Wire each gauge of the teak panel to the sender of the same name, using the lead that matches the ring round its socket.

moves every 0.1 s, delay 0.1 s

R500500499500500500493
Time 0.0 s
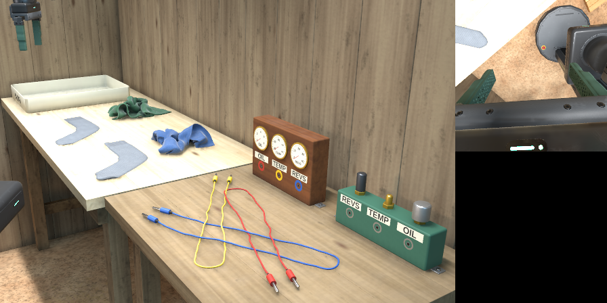C519 R351556646500600500498500400110e320493559

R504500498500499500500
R511501496500497500485
R523504493501494499500
R537507488502490498493
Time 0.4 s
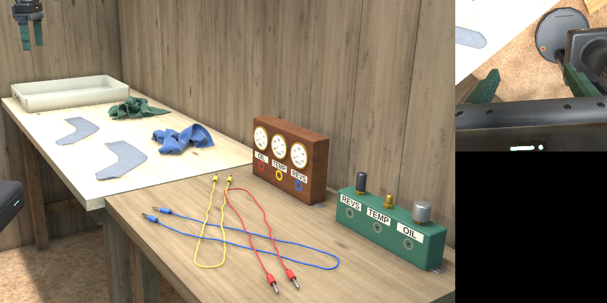C519 R354556646500600500502500400095e320493559

R546508484502487498500
R549509482502486497493
R550511480502485497500
R549511478502485497492
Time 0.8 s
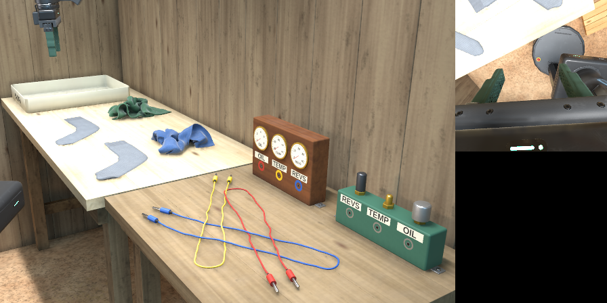C519 R374560639503600504520503402081e319493561

R548512477502484496500
R547512476501484496493
R546513474501484496500
R545513473502483497493
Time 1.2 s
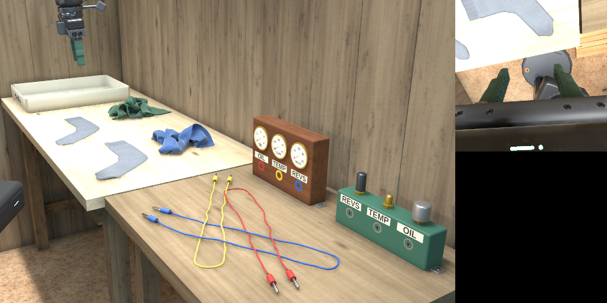C519 R394565629506600507543504410066e320493566

R544513472502483497500
R543514471502483496493
R541515469502482496500
R539514467502482496492
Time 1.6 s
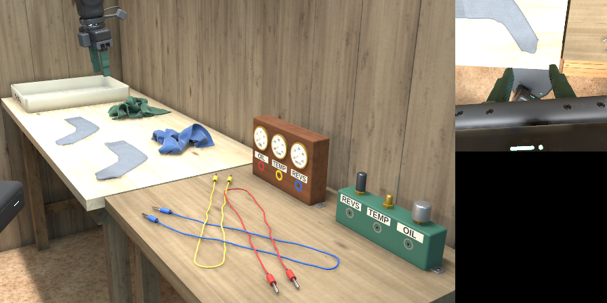C519 R413571617507599513565505424052e325493572

R537514466502482496500
R535514465502482496493
R533514463502482496500
R530513462502482497497
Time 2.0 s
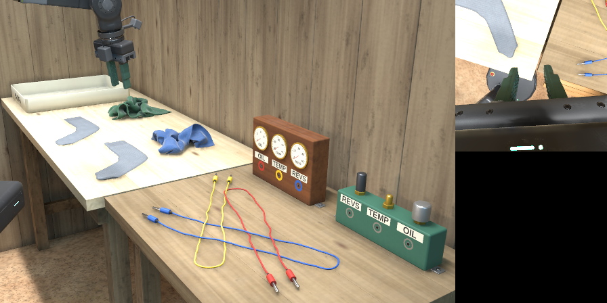C519 R429578603508598518583504444037e335493575

R525512463502482497500
R521511464502483497500
R515508469502487497500
R510506476501490497500
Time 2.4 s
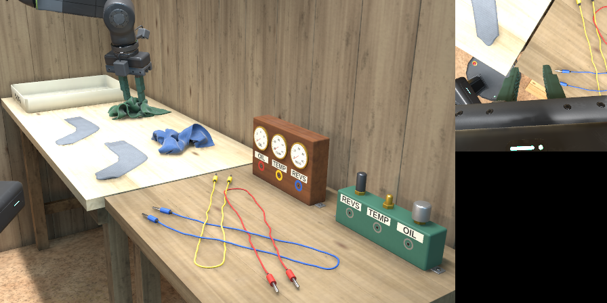C519 R439583587506597524594502467034e346495574

R505504484500493498500
R502502490500496499500
R501500495
R500500498500499500500
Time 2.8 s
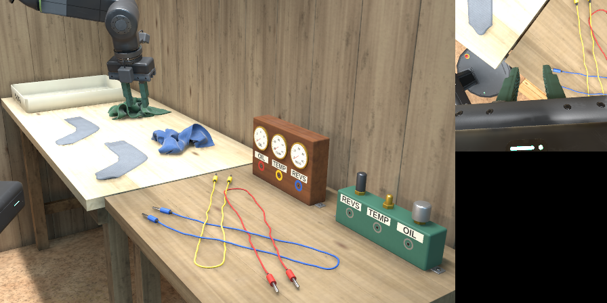C519 R442584580506597525597500475034e350496572

R499500500
hold
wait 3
R498499500
hold
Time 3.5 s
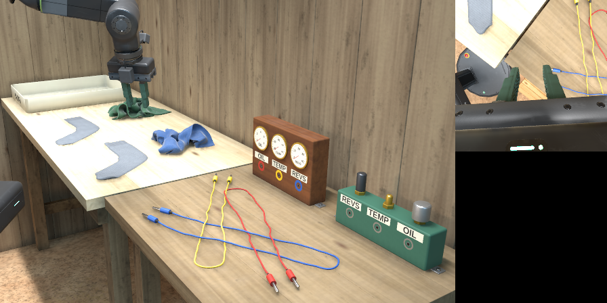C519 R442585580506597525597500476034e351496572

hold
hold
B505500496
B517499485
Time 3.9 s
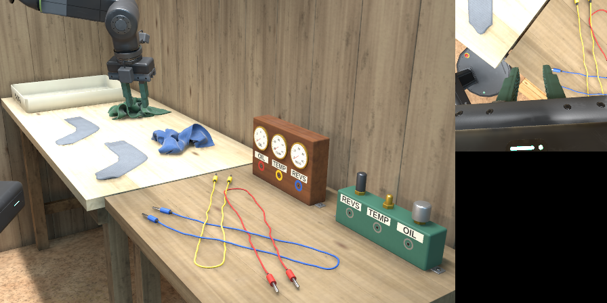C519 R442584580506597525597500476034e351496572

B532498470
B546497458
B554497451
R501500500 B556497449
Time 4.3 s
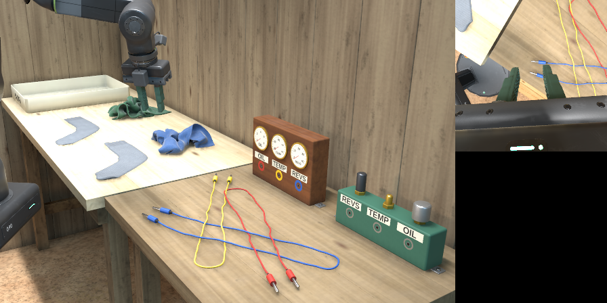C519 R457584566509597524594500467034e363496568

B552497452
B544497460
B530498472
B514499486
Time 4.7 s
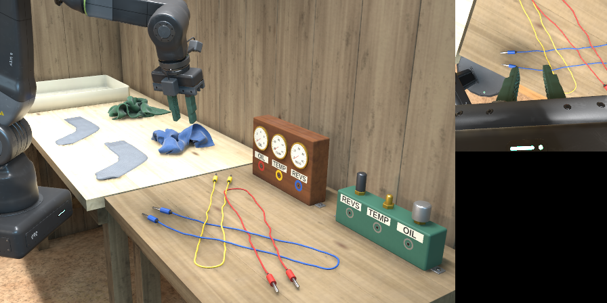C519 R477585544511597523589500455034e384496558

hold
hold
hold
hold
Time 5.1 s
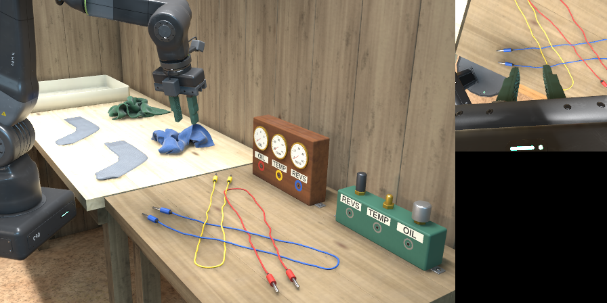C519 R477584542512597523588500453034e387496556

hold
hold
hold
R498500502501496500500
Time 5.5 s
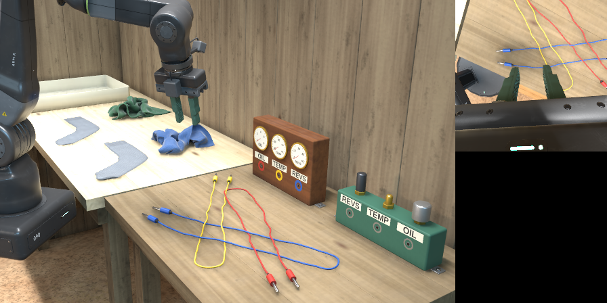C519 R478584542512597523588500453034e387496556

R496501504501492500500
R495504505502487501500
R493508507503484501500
R492514508504482501500
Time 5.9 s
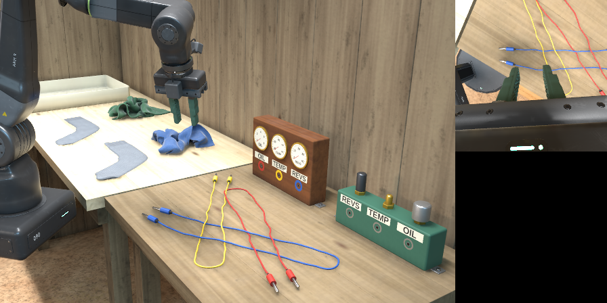C519 R476586543507596527594502467034e389497555

R491517509503482501500
R490520509503482501500
R490523510503482501500
R490526510504481501500
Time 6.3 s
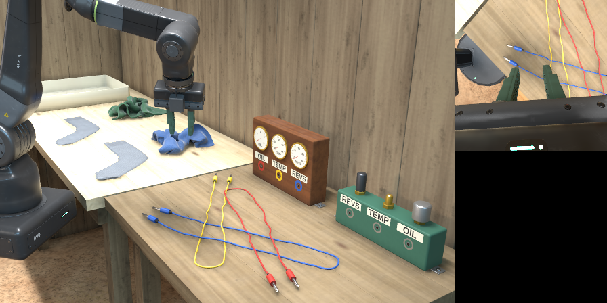C519 R473594547498595532600504493034e393498555

R490528509504481501500
R490529509503482501500
R490530509503482500500
R489531509503482500500
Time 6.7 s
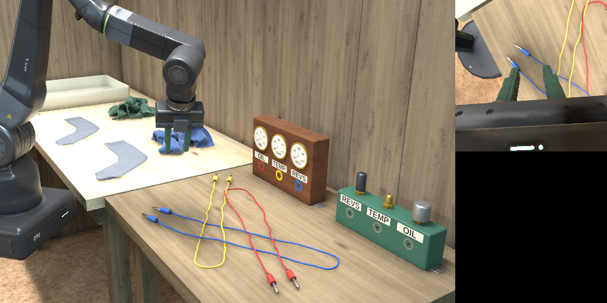C519 R469606551487593535598506521034e401501555

R489532509503482501500
R490532509503482501500
R491531508503482501500
R491529507503482501500
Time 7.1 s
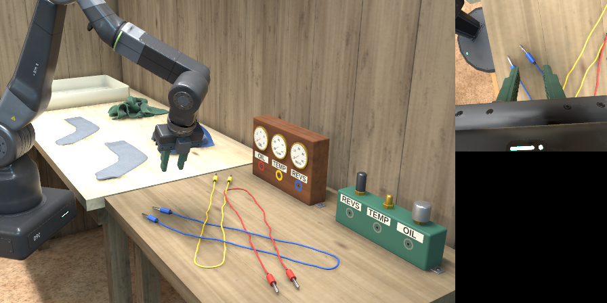C519 R465620555476591534588505547034e410505555

R492528507503482501500
R492527506503482501500
R493525505503482501500
R494521504504482500500
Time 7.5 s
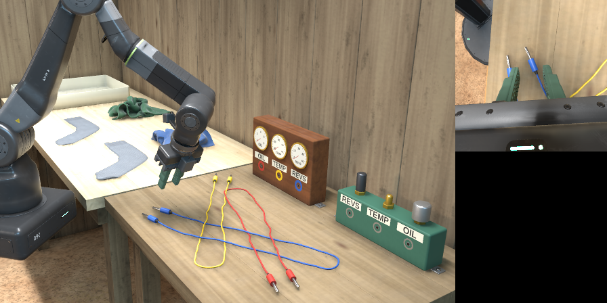C519 R462633558465589531572504570034e420511557

R496517503503483500500
R497513502502486501500
R498509502502489501500
R498505500502492500500
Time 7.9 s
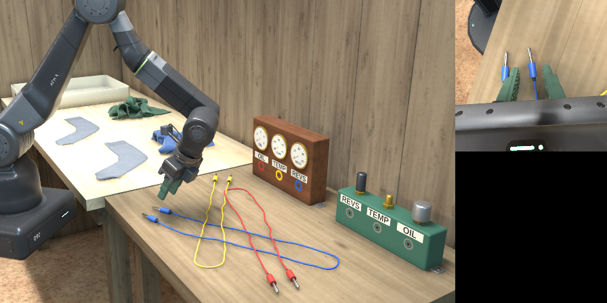C519 R461640559458587526554501584034e427517559

R498502499501495500500
R499500500
hold
hold
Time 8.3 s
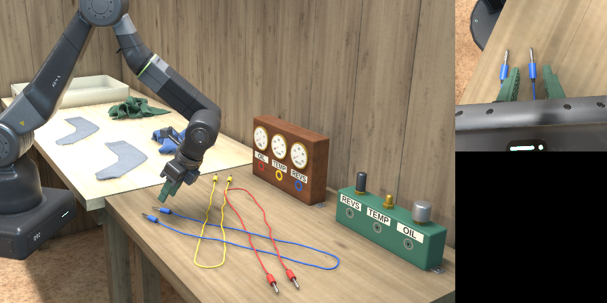C519 R460641559456587524548500588034e429518560

hold
R499508500
R499516500
R499520500
R500519500
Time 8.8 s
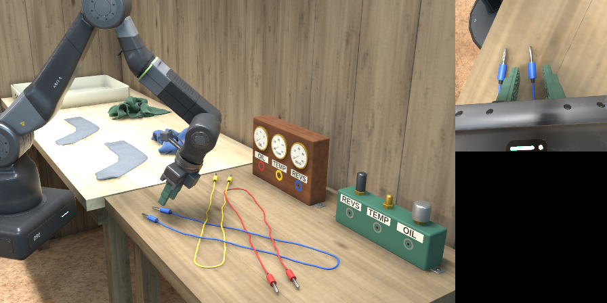C519 R460645559456587524548500588034e431520560

R499514500
R499508500500501499466
R499504500
R499502500500500500500
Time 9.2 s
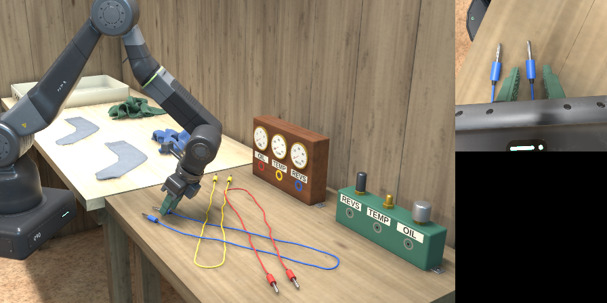C519 R461651559456587524549500587034e435523560

hold
hold
hold
hold
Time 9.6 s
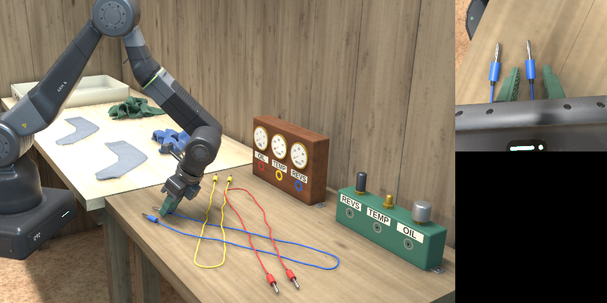C519 R461652559456587524549500587034e435524560

hold
hold
hold
hold
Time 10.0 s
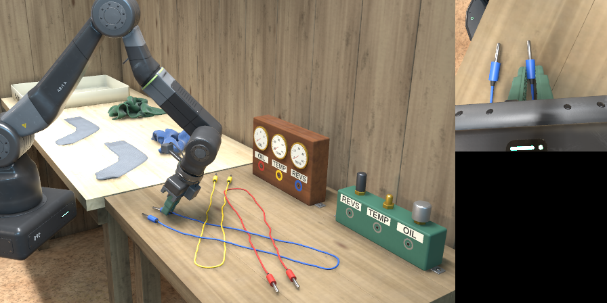C519 R461652559456587524549500587012e435524560

hold
R500493500
R502486500500502500500
R505483500500508500500
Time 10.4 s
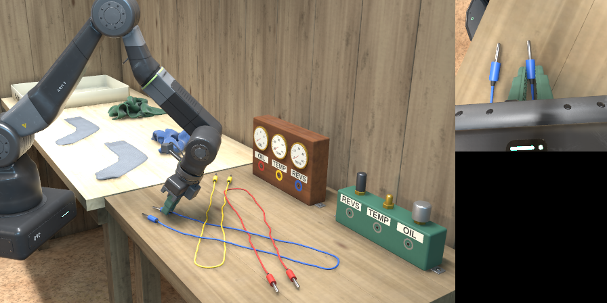C519 R461651559456587524549500587012e435523560

R508483501500514500500
R512485501500518500500
R515486502500519500500
R518488502501519500500
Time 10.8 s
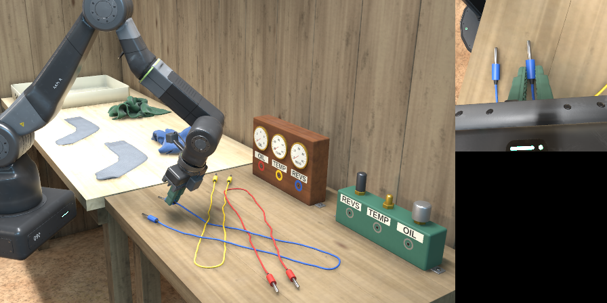C519 R465644560461587531564500577012e431520558

R520490502501519499500
R522492503500519499500
R524492503500519500500
R526493503500519500500
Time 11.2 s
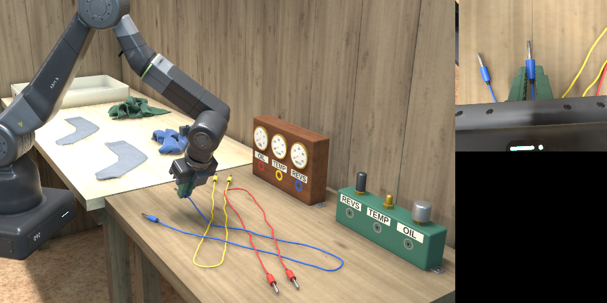C519 R473640561472587542583500556012e430519555

R527495503500520500500
R528496504500520500500
R530496504500519499500
R531497504500519499500
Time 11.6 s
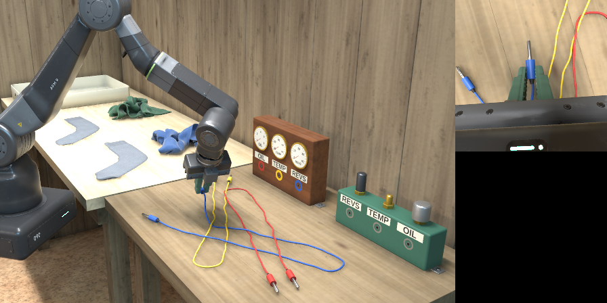C519 R485638562485587548596500529012e431520554

R531498504500519499500
R531498504500519500500
R531499504500519500500
R530500504500519499500
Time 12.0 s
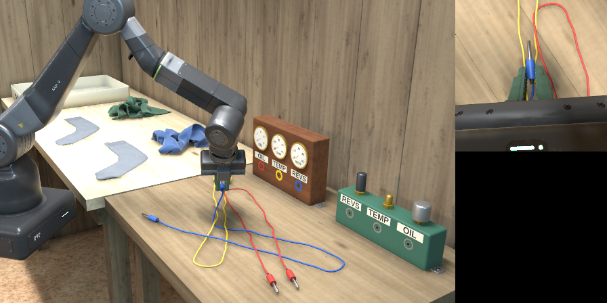C519 R499637564499587550600500501012e433522554

R530500504500519499500
R530500504500519499500
R529501504500519500500
R527501504500520500500
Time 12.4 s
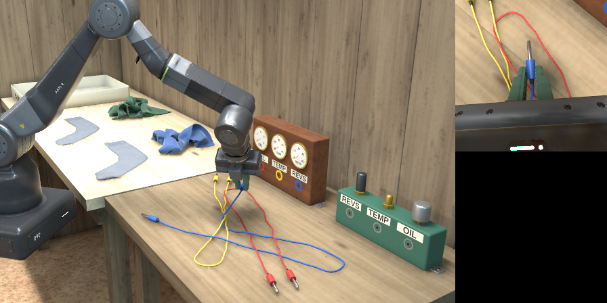C519 R513637566514587548596500473012e436524555

R526502504500520499500
R525502504500519499500
R523503504500519500500
R520503504500519500500
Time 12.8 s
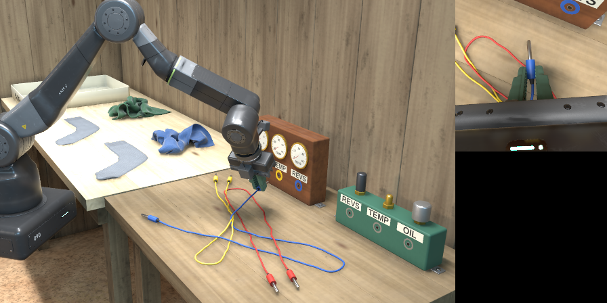C519 R525638568527587542584500446012e438527558

R518503504500519499500
R515503503500518499500
R511504503500516500500
R508503502500513500500
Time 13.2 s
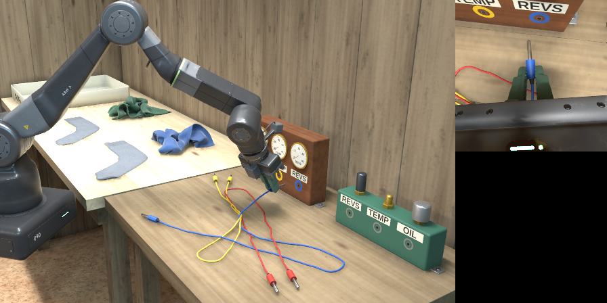C519 R533640570538586533566500425012e440529562

R505502501500510499500
R503502501500507499500
R501501501
R500500501500501500500
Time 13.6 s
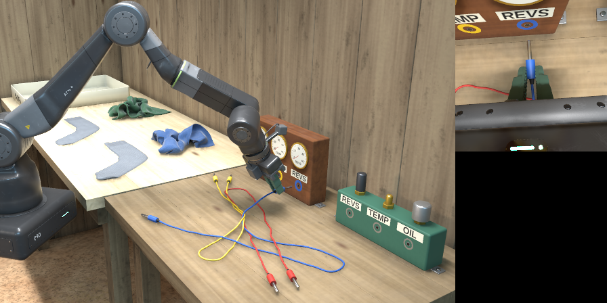C519 R536642571543586527554500416012e440530565

R500499500
hold
hold
hold
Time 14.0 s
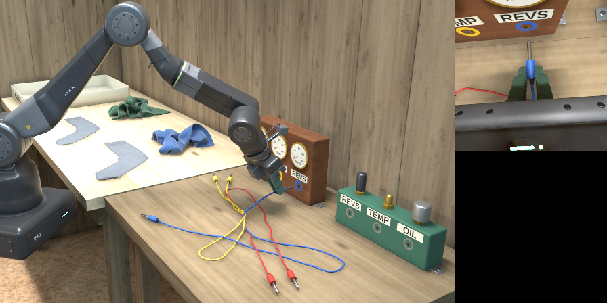C519 R536642571543586527553500415012e441530565

hold
R498499499
hold
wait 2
R503499503
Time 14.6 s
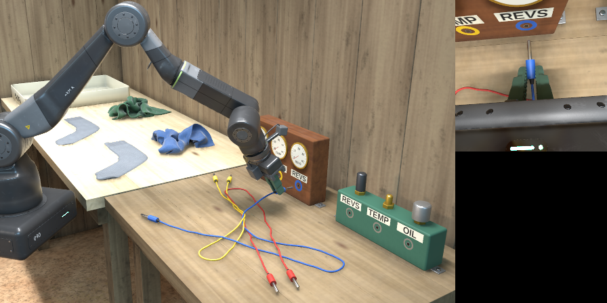C519 R536642571543586527553500415012e441530565

R508500506
R510500508
R510500508
R510500507
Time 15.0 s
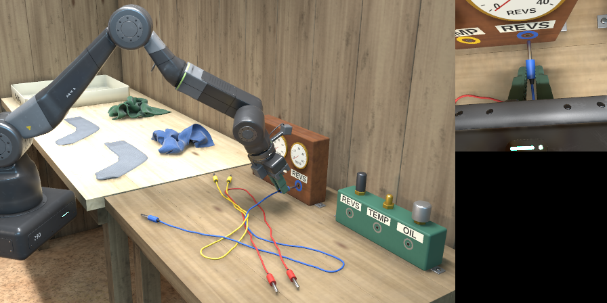C519 R540642573543586527553500415012e442532566

R511499507
R511499507
R511499507
R514498508
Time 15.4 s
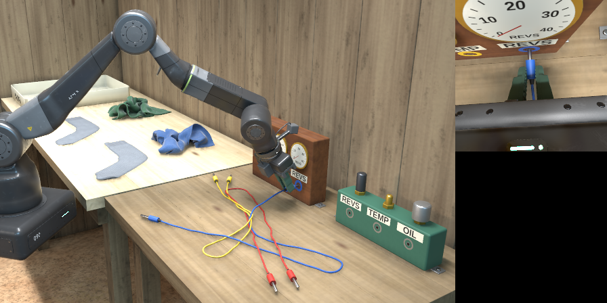C519 R544642576542587526553500415012e445535568

R515499508
R515499508501501498500
R511499507
R509499505
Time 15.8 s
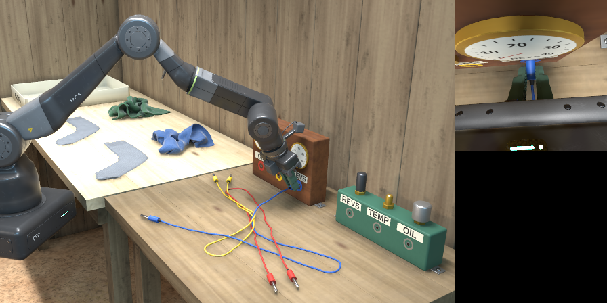C519 R547642578541587526553501415012e447538569

R509499505
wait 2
R505499502
R501499500501500496522
R500499500
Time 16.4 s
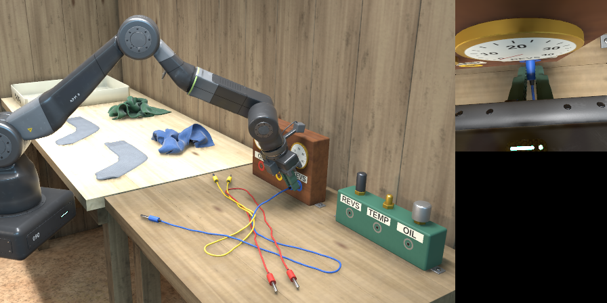C519 R547642578541587526553501415012e447538570

hold
hold
hold
hold
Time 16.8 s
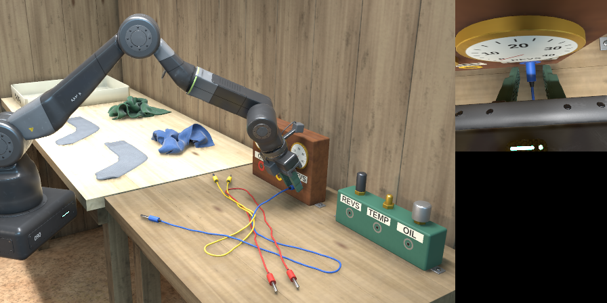C519 R548643579543586527553500415034e446537569

R498498499500500500500
hold
hold
hold
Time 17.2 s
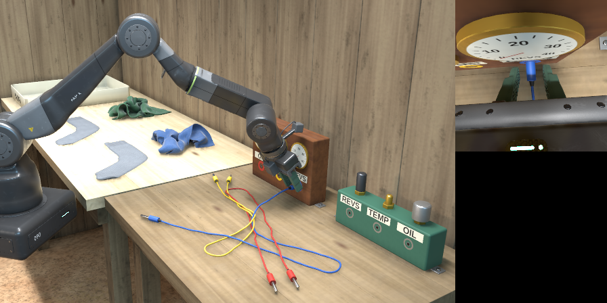C519 R548642578543586527553500415034e446537569

R496494498
R492488496500499500500
R485483494500494500500
R479483492500487500500
R476485490500483500500
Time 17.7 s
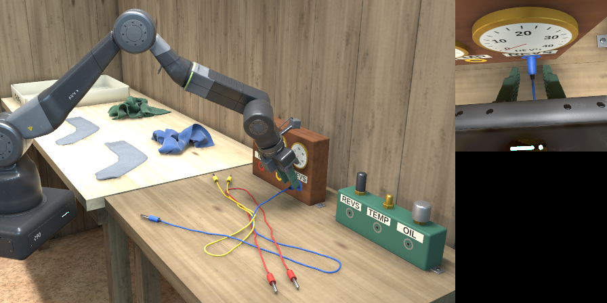C519 R545638577542586528556500417034e443533568

R474488490500481500500
R472491490500480500500
R469493490500480500500
R467494489500481500500
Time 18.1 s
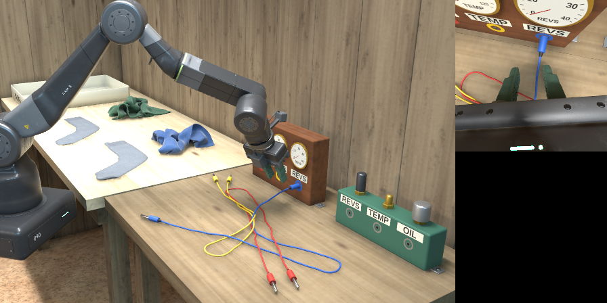C519 R534633573533586538576499435034e439528562

R464494488500481500500
R463496488500480501500
R462497488500480501500
R461498487500481500500
